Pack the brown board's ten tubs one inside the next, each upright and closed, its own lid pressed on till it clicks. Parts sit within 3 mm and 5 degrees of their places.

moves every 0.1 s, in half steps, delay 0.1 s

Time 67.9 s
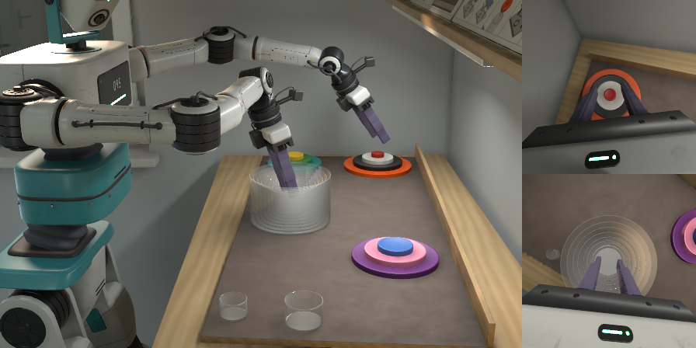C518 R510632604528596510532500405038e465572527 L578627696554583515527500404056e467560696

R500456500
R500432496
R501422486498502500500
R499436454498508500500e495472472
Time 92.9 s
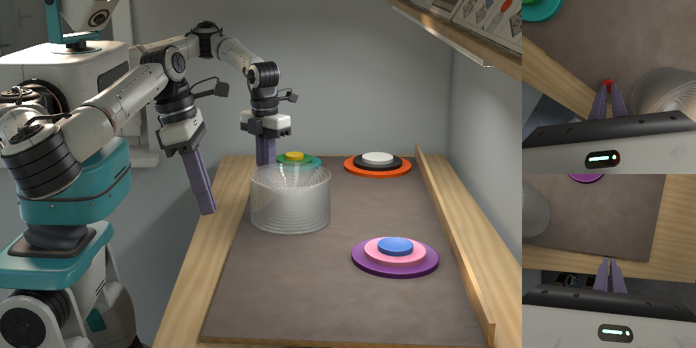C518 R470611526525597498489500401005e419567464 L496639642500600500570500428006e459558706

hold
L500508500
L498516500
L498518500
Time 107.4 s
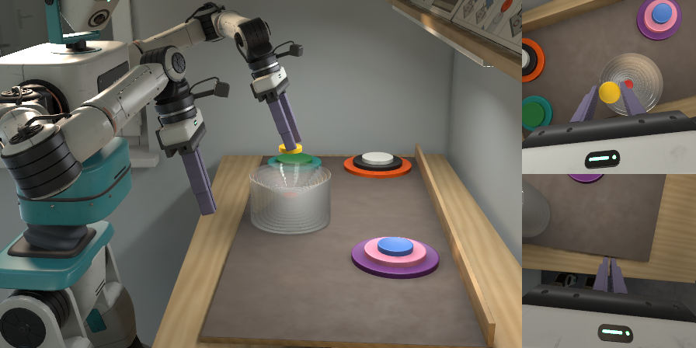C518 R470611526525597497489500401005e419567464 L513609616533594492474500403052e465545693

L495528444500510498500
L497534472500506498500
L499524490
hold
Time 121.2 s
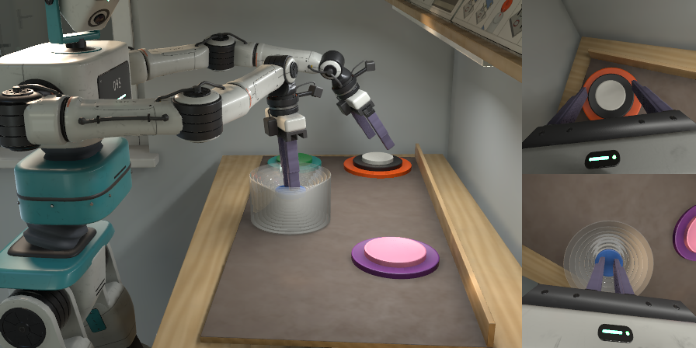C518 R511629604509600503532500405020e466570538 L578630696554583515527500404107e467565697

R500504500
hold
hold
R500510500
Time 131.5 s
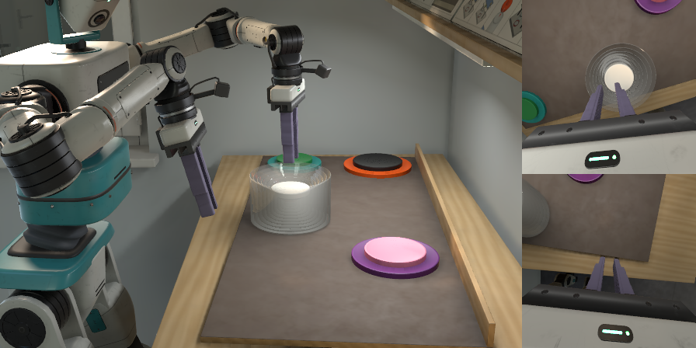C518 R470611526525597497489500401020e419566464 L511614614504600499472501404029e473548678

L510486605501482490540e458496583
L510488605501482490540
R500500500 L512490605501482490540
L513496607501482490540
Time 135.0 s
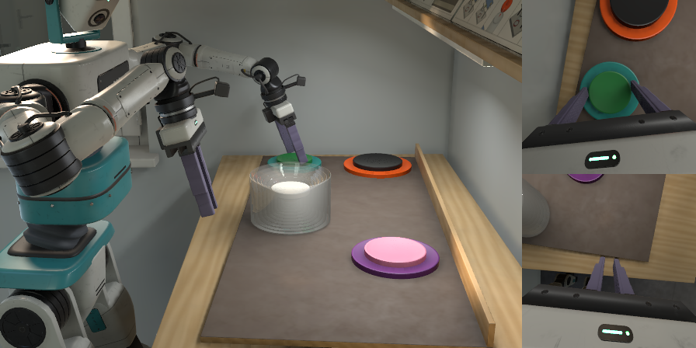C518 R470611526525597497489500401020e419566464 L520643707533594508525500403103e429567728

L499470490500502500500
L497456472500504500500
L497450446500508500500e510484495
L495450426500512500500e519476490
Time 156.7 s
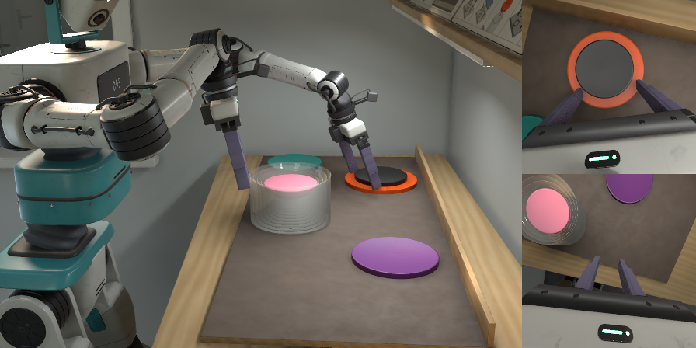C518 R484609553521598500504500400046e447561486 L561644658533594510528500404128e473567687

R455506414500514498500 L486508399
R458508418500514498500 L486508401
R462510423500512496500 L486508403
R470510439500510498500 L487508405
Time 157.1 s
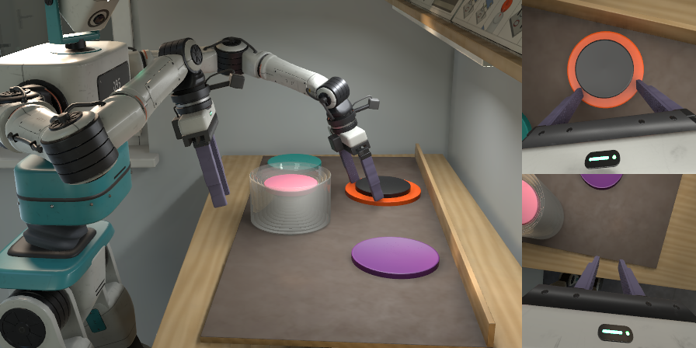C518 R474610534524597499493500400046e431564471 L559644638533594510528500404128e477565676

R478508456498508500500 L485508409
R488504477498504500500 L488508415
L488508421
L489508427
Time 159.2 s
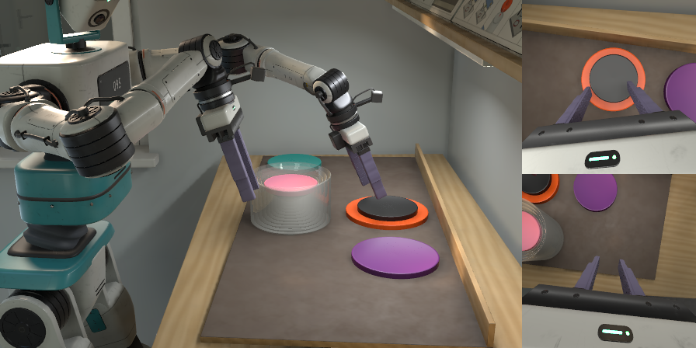C518 R491608538531595496488500401046e438563476 L559633613540591505516499401078e479561661

R594516553499500488500 L544480582502532482500
R593518551499500488500 L542490576502528484500
R592520553499500488500 L532510557501520488500
R592520553499500488500 L519528534499512492500
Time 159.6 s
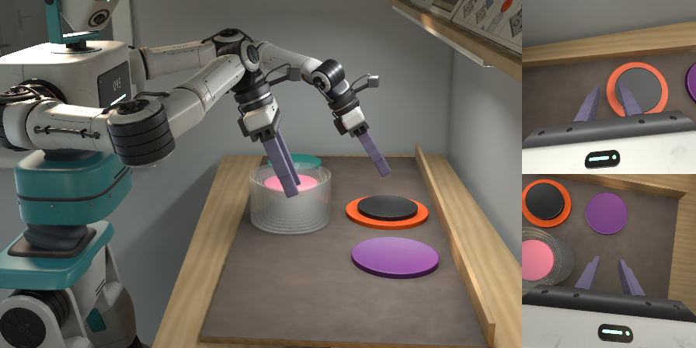C518 R511611550538592495488499401046e450564489 L569628631553585495492500400044e475561680

R593522551499500488500 L508524515500506496500
R593524551501502488500
R591526551501500488500
R589528551499500488500
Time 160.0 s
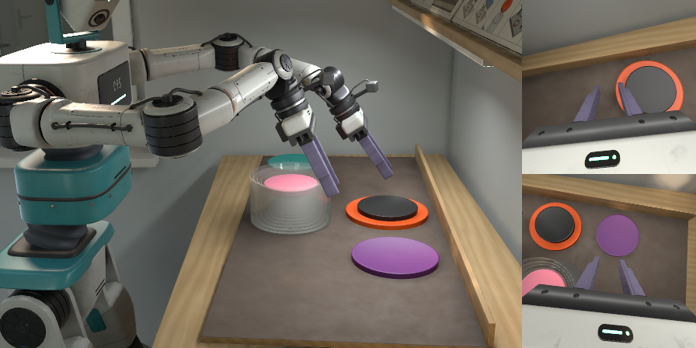C518 R532616562544589494487499401046e459566505 L571632636555583492486500401044e474564684

R589530551499500488500
R589532551499500488500
R587536548499500488500
R579538545501500490500
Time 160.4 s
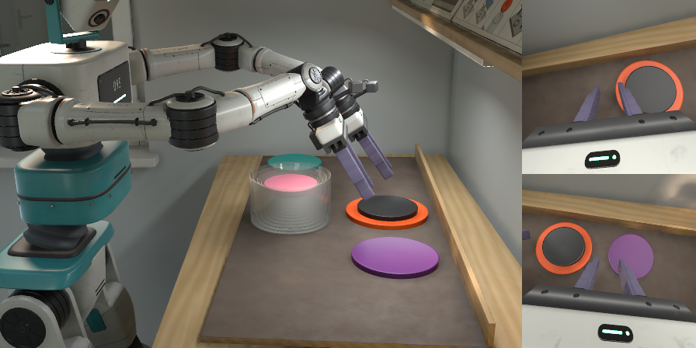C518 R551622573551586492486499401046e465569525 L571632636555583492486500401044e474564684

R555540531501500492500
R530542515499500494500
R514528503
hold
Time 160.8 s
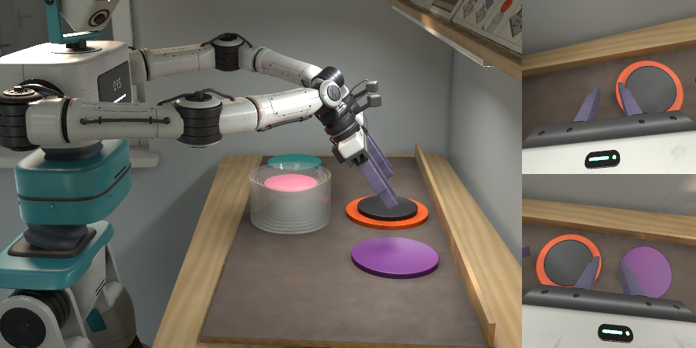C518 R563631580555583492486500401046e465574542 L571632636555583492486500401044e474564684

hold
R500500500
R500504500 L502504500
R502526500 L504526500
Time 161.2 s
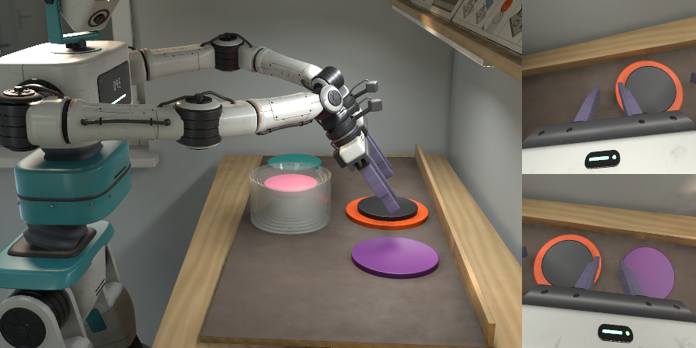C518 R564632580555583492486500401046e465574543 L571632636555583492486500401044e474564684

R504546500 L504546500
R504546500 L502546500e503512492
R500532502 L500532498e503510494
R501516510 L499514490e501506494
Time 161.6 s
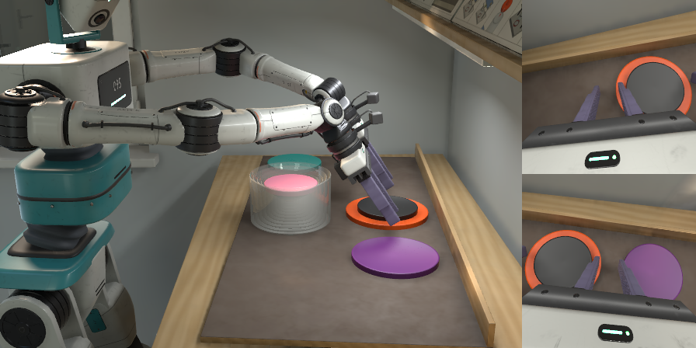C518 R564640580555583492486500401046e465578544 L572640636555583492486500401044e475567682

R502506516 L496506484
R502500516 L499500486
R501498508 L499500492
hold
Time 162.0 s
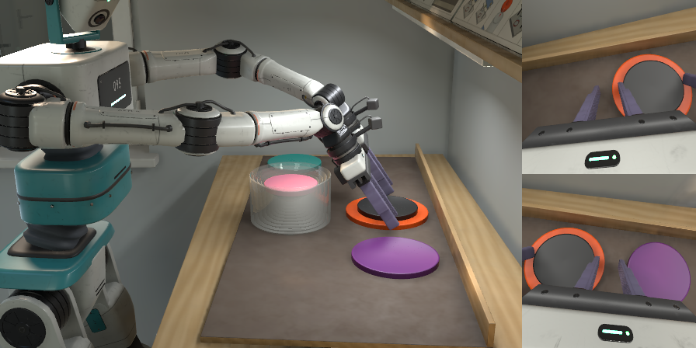C518 R565642583555583492486500401045e464579549 L572642633555583492486500401044e475567681

R501496506 L497496494
R499480506 L498480496
R497460508 L496460496
R489440507502498500500 L485440495
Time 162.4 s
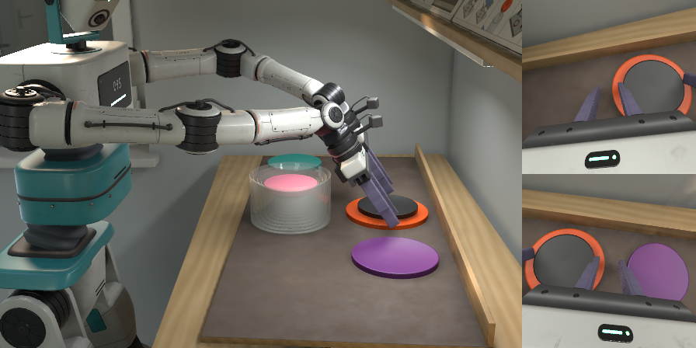C518 R565640583555583491486499401045e464578549 L572641633555583493486500401043e475567681

R480428506502496500500 L477428494498498500500
R474422505 L471420493
R470420503502496500500 L465418491498498500500
R466420503 L459420492
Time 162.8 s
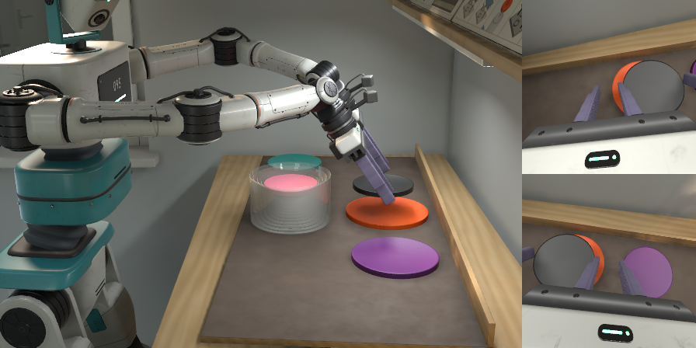C518 R561626583556583492487499401045e465571541 L568626633556583493488500401043e473559685

R460426502502496500500 L453426493500498500500
R444446502502494502500 L439446490498496500500
R430466499502494502500 L422466488498496502500
R424482499502494500500 L414480488498496502500e473474533
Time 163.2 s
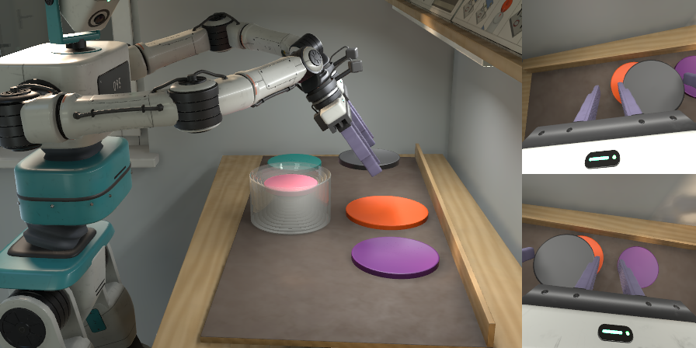C518 R552611582556583494489500401045e465563530 L557611633556582495491501400043e468551691

R422488500502492500500e490500441 L412488489498496500500
R422494500500492502500e489504449 L410496489498496500500
R421498498500492502500e490502457 L408500489498494502500
R420500500502492502500 L410500489498494502500
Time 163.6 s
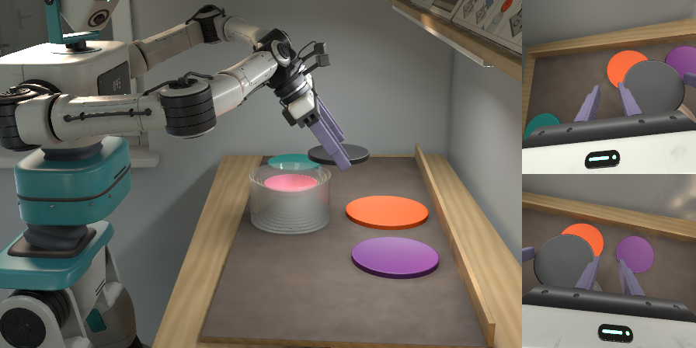C518 R535608581556583496494499400044e463562517 L538609631557582497495501400043e462547698

R419504498502494502500 L410502489498496502500
R424510499502494502500 L414508488498496500500
R432516501502494502500 L423516490498496500500
R452528501502494502500 L447528491
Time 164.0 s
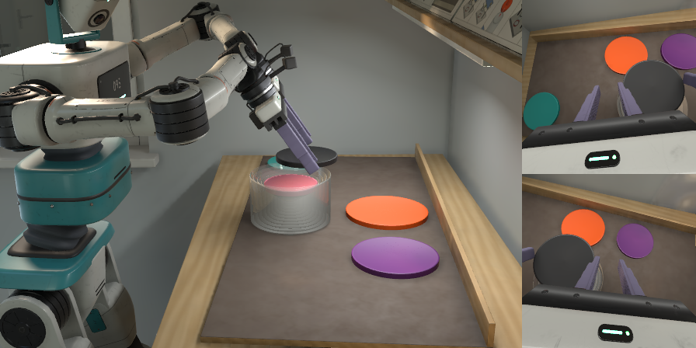C518 R519609579556583498498499400044e461563509 L519609630557582500499501400043e459545701

R474534505 L471534493498498502500
R488524505 L487524495
R494510505
hold
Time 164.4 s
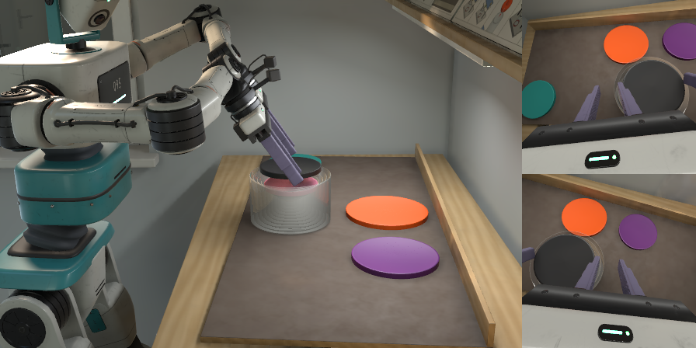C518 R512615579556583500500499400044e460565506 L512615630556583502502501400043e460547701

hold
hold
R498510504 L499510494e502498496
R496520504 L499520492
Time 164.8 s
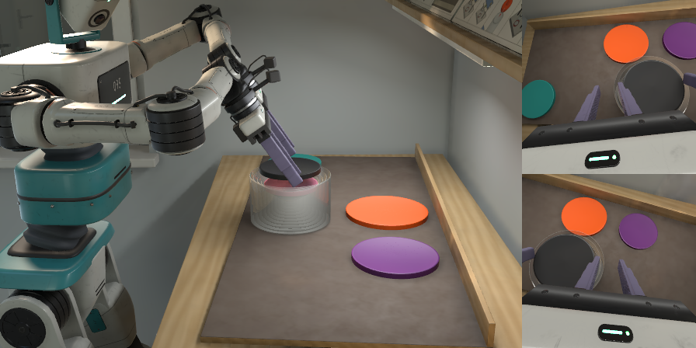C518 R512616579556583500500499400045e460565506 L511616630556583502502501400043e460547701

R496522504 L499520494
R498516504 L500516496
R498508498 L498508502
R499500492 L499502508
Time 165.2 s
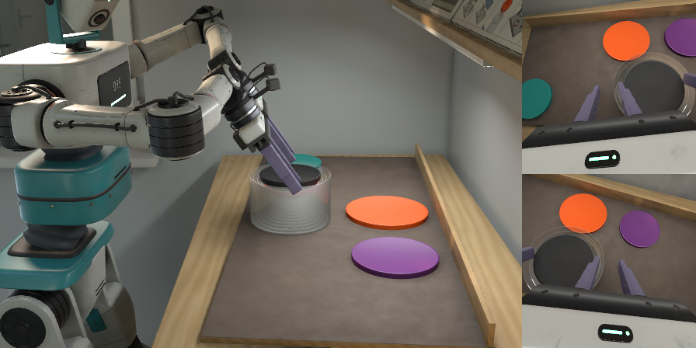C518 R512620578556583500500500400045e460568505 L511620630556583501501501400043e461548701

R499496490 L501496508
R499494494500500502540 L500494504500500502540
R500496500499500512540 L498496500499500512540
R498500502498500524540 L498500498500500524540
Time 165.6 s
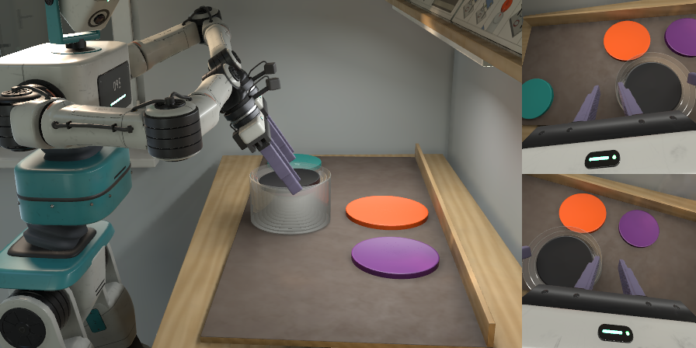C518 R512619577554584500501500400046e459567504 L511619631554584501501500400044e460548703

R496502502499500530540 L498502498499500530540
R496504502501500532540 L496504498499500532540
R496504502501500532531 L496504498499500532519
R496504502499500530500 L496502496501500530500
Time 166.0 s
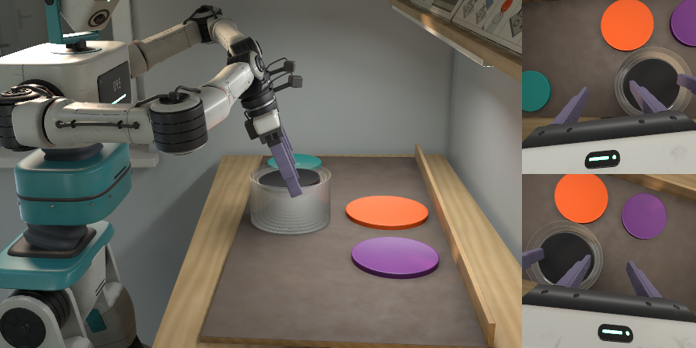C518 R511619578534594500501500400086e460566508 L510619630534594500501500400099e461547701

R496504502499500530500 L496504498501500530500
R496502502501500530500 L498504498499500530500
R496502502501500530500 L498504498499500530500
R496506502499500528500 L496506498501500528500e517502472
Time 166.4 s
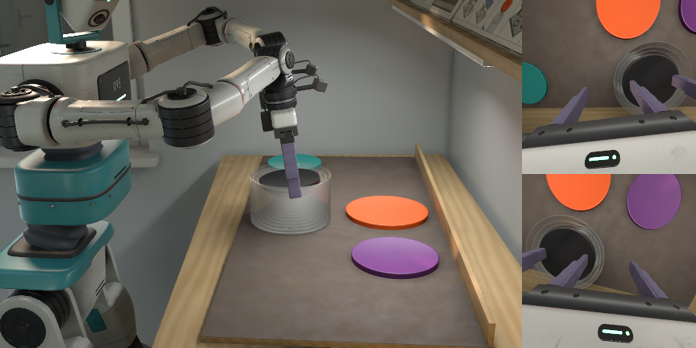C518 R510620578510599500501500400099e463565515 L510620630511599500501500400099e465548696

R498514502500500516500 L498512498500500516500
R498520500 L498520500
R500520498 L498520500500500500500
R500514498 L500514500
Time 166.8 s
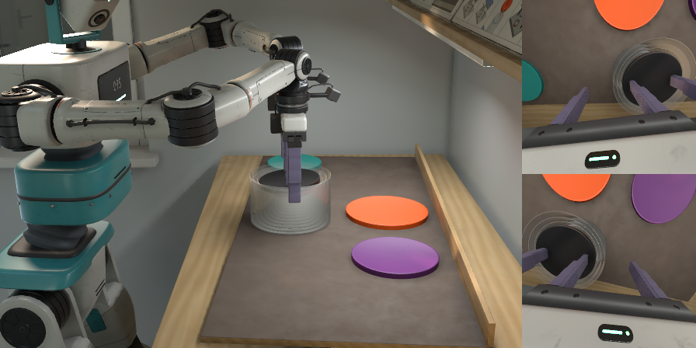C518 R510623579500600500501500400099e464567520 L509623630500600499501499400099e467549692

R500512500 L500514500
hold
L500512502
hold
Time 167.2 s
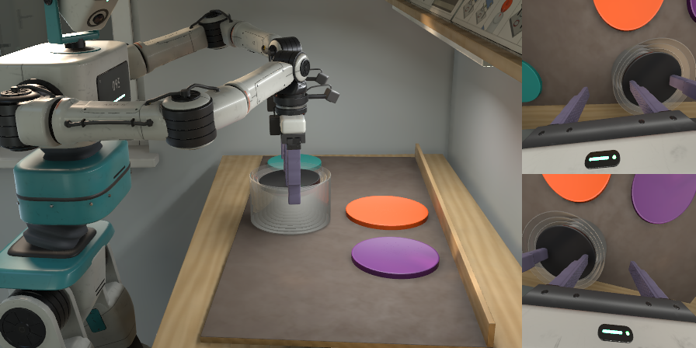C518 R510623579501600501501501400099e464567519 L509623629501600498501498400098e467550693

hold
R502506500496500502500 L500508502
R502504500 L500504502
R502504500
L502506502
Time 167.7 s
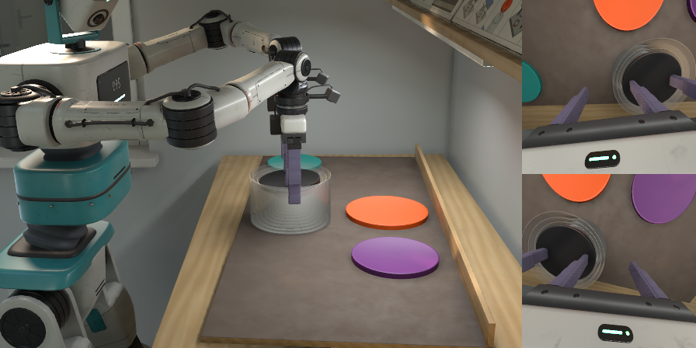C518 R510623579500600501501501400099e464567520 L509623630501600498501498400099e467550693

R504506502 L504506504
L504508504
R504508502
hold
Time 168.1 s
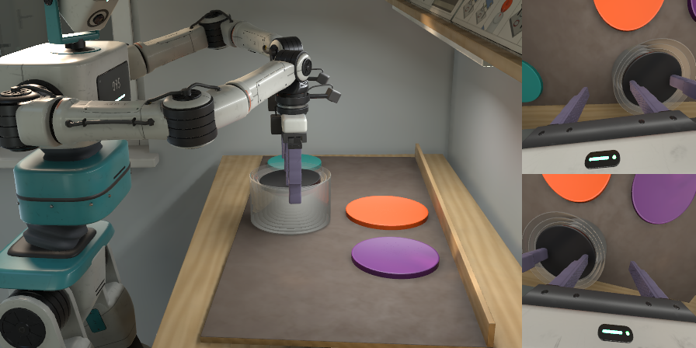C518 R510623579500600501501501400099e464567520 L510623630500600499501499400099e467550692

R502502500 L502502502
R502496500 L502496502
R500496498 L500498500
R496500498 L496502498
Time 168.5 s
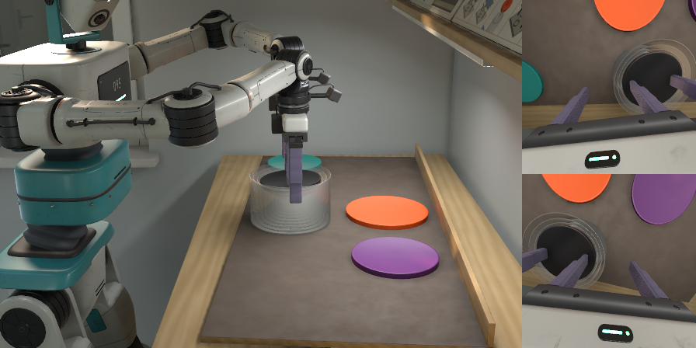C518 R510623579500600500501500400099e464567521 L510623630500600499501499400099e467550692

R496508498 L496508498
R500514498 L498512500
L500510500
R500504500
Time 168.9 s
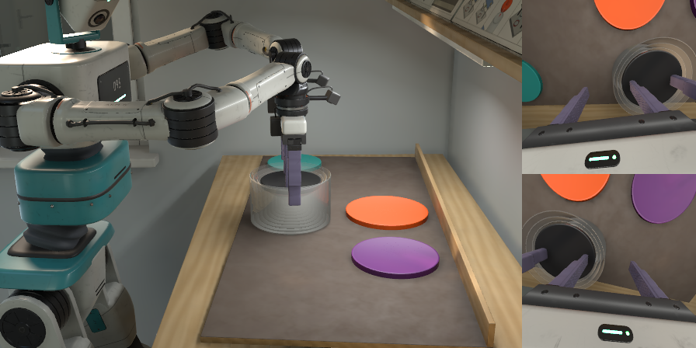C518 R510624579500600500501500400100e464567520 L509624630500600500501500400099e467550692

hold
hold
R500510500 L500510500
R500516498 L498516502
R500520498 L498522502
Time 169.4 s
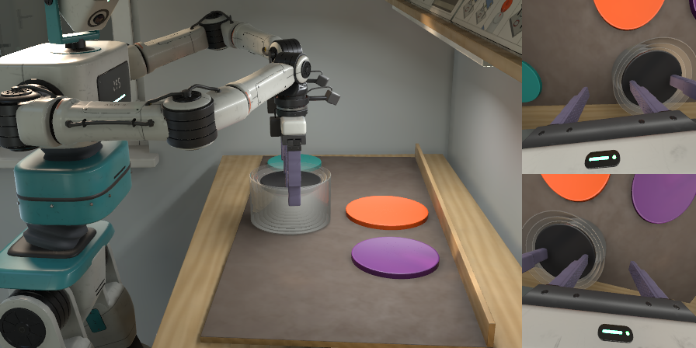C518 R510624579500600501501501400099e464568520 L509624630501600499501499400098e467551692

R500526498 L498526502
hold
hold
R500516498 L500516502
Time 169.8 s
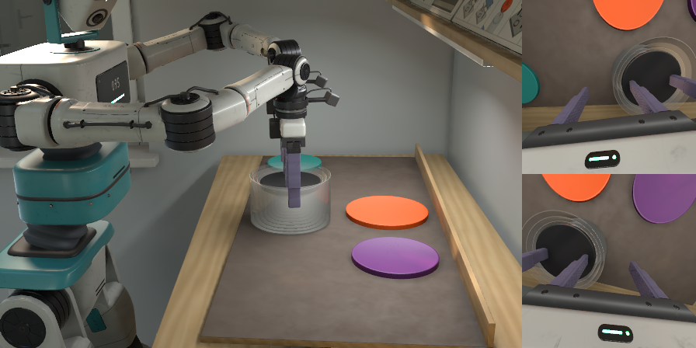C518 R510625579501600502501502400099e464568518 L509625629501600497501497400098e467551693

R500508500 L500508502
R502504500 L500504502
R502500500 L500500502
hold
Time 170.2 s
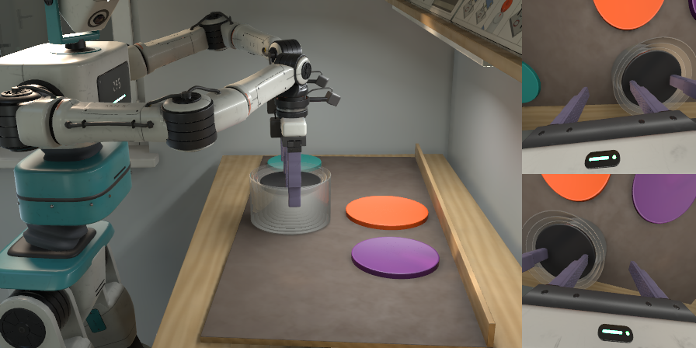C518 R510624578500600501501501400099e464568519 L509625629500600498501498400099e467551693

hold
R500468500 L502468500
R500438500 L502438500e495470492
R500450500 L498452500e495474494
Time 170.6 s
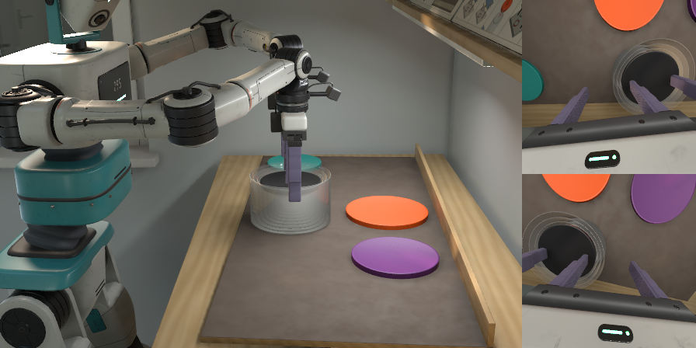C518 R510620578500600500501500400099e464566520 L510620630500600499501499400099e467550692

L498484500
hold
hold
hold
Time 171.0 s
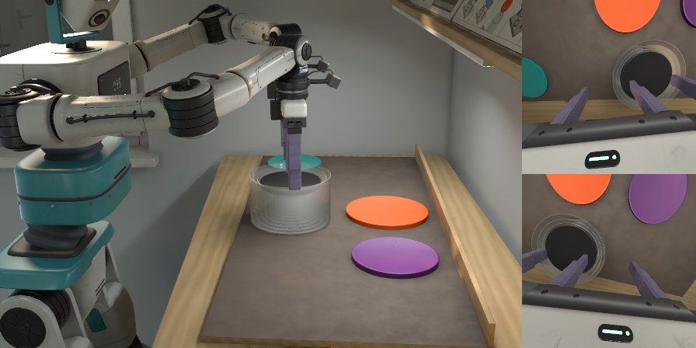C518 R510616578500600500501500400099e464563521 L509616630500600500501500400099e466547692

hold
hold
R498502502
hold
R500500500
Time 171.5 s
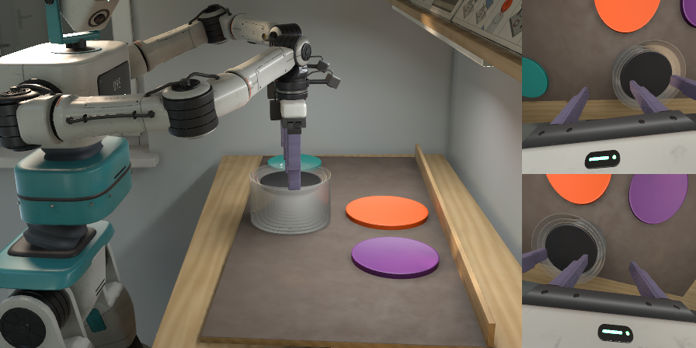C518 R509616579500600500501500400099e464563521 L509616630500600500501500400099e467547692

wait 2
B500500503
B500500513
B500500527
L500500504 B500500540
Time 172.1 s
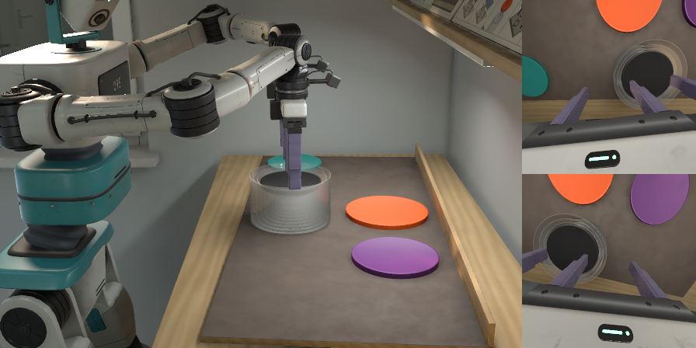C518 R510616580500600500502500400099e465563522 L509616631500600500503500400099e465547693

R498500504 B500500552
L498500502 B500500561
R500500502 B500500567
B500500571
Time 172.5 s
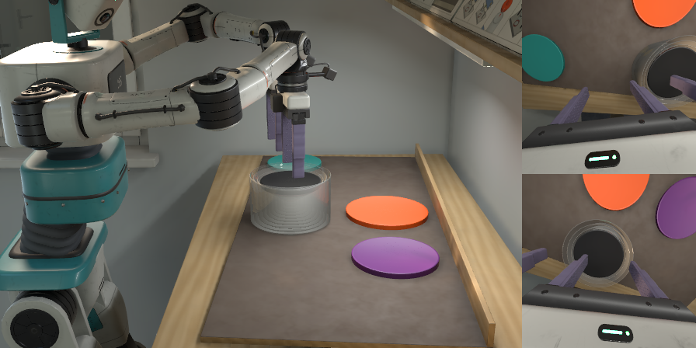C518 R511616600500600500518500402099e476563536 L502616651500600500518500402099e449547705

L500500502 B500500572
B500500570
B500500565
R500500500 L500500498 B500500558
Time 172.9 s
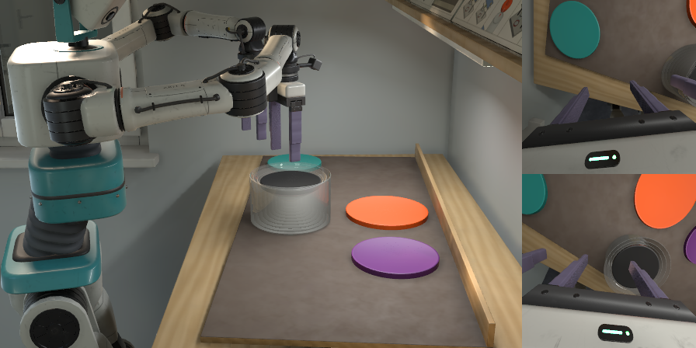C518 R507616628500600500539500408099e487563558 L487616676500600500539500408099e424547717

B500500548
B500500536
R500500498 L502500498 B500500522
B500500509
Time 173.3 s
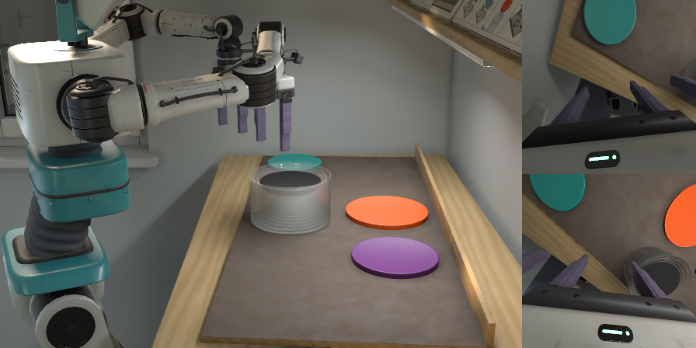C518 R501616647500600499552499415099e491563574 L474616691501600500552499415099e405547722

R502500496 L502500498
L502500498
hold
hold
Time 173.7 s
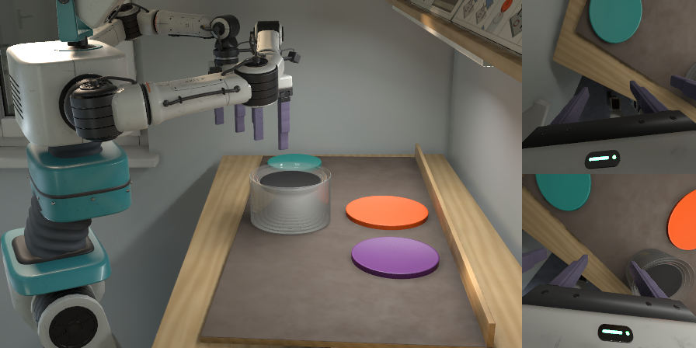C518 R500616648500600500553500415099e492563575 L473616692500600500554500416099e404547722

hold
R509486505502500498460 L505486508502500498460
R517476514503498494460 L514476517503498494460
R531486529509498487460 L527486531509498487460
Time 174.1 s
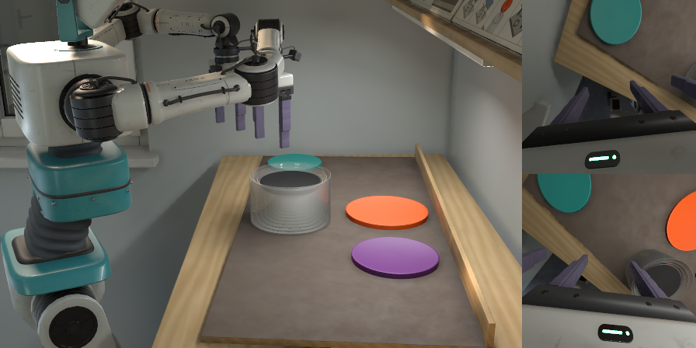C518 R501614649501600501554500416096e492562576 L474614693502600501554500416099e403546722

R545506544512496483460 L536502543512496483500
R555518551514496481463 L545516550514496481460
R558524555514496479500 L547522554514496481466
R556526555514496479500 L545524554514496479500
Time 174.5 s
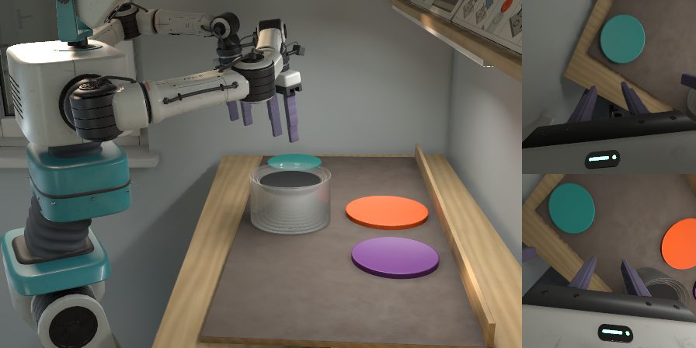C518 R511615659514599510556500417059e490562579 L482615702514598510556500417059e402547722

R555526553516496478500 L545526552516494478500
R555528553516494478500 L545528552516496478500
R555532553516494478500 L545530550514496479500e498512504
R555532553516496478500 L543532552514496479500
